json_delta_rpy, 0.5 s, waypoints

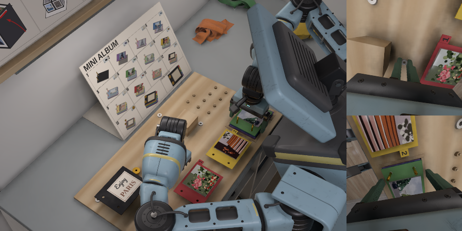R 372 -104 37, 1 -2 -100, 100 0 1, 110. L 475 203 22, 1 1 -100, -100 1 -1, 14. Base. Camera 15 846 1224, 37 -53 -76, -82 -58 0

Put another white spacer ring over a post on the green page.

{"right": {"position": {"x": 1.4, "y": -1.3, "z": 42.4}}, "left": {"position": {"x": -3.1, "y": -7.5, "z": 54.1}, "rotation": {"roll": 0.0, "pitch": -0.1, "yaw": 0.0}, "grip": 0.09}, "base": {"forward": -0.2, "left": 0.1, "turn_left": 0.0}}
